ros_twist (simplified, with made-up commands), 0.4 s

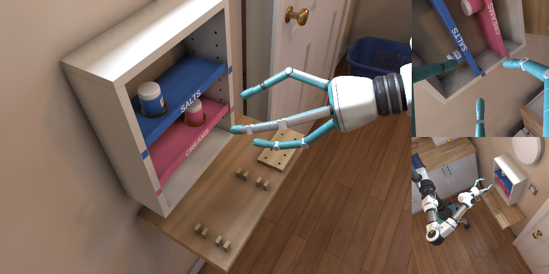R 551 -255 370, 84 38 -38, -53 71 -46, 89, tips 0 -51 199, 44 25 199, -44 26 200. Base. Camera 326 82 759, 49 -49 -72, -77 -62 -10

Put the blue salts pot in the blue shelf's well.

finished: true
